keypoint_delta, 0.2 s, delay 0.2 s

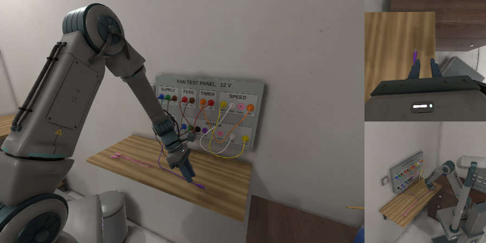R 42 417 541, 48 85 -20, -35 -2 -93, 26. Base. Camera 487, 1 34 94, 100 -2 0

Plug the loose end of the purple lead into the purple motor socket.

R536527534511490469494492478 B500500500
